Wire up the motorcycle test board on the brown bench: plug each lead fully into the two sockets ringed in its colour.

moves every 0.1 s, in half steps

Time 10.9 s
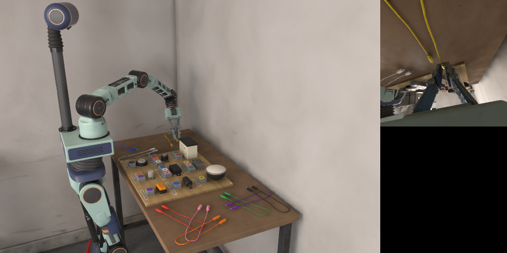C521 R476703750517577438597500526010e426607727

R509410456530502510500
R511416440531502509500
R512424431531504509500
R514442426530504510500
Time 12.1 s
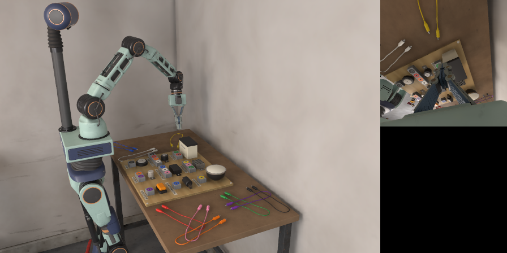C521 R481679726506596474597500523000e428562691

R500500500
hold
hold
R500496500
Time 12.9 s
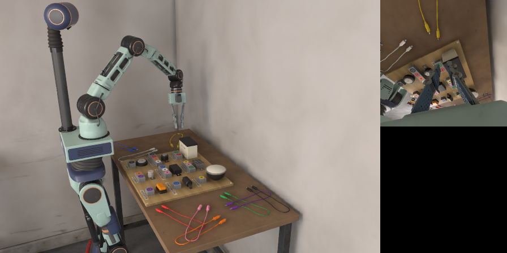C521 R481677727506596474597500523022e427561690

R497500510489506498509
R497524520481508495500
R492548533474510495500
R490566545472512494500
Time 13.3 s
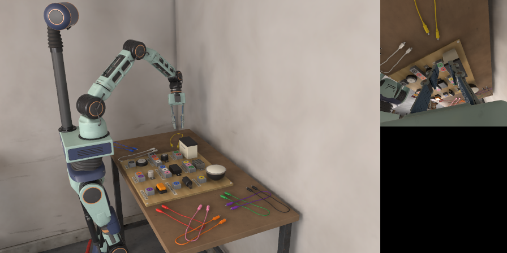C521 R480681731507592462598500517031e429569701

R490578551470514495500
R490578547470514495500
R493576537471514496500
R497566525475512497500
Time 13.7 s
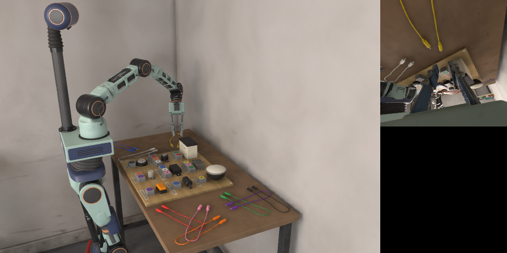C521 R478697741504581441600500506031e431598720

R499556513478510498500
R500538506482506498500
R501526502489504498500
R501512502
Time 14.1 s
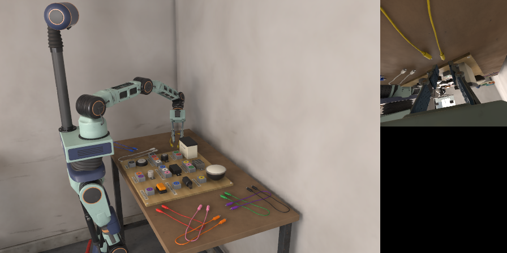C521 R477706743501572431600500501031e431621726

R500504500
hold
hold
R501500502500500500491
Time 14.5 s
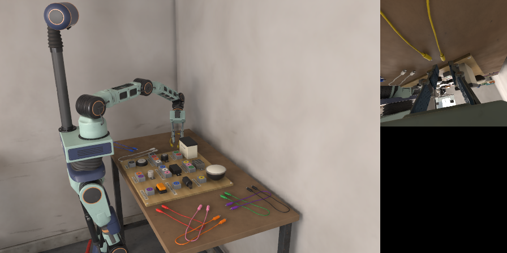C521 R477707743501571430600499500031e431622726

R503506501
R503514501
R503520501
R503522503
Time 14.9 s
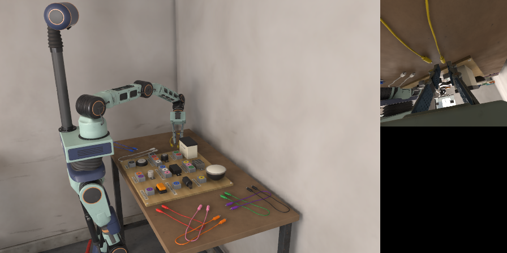C521 R478710743501571430600499500022e431626726

R503522501
R503520501
R500512500
R501506502
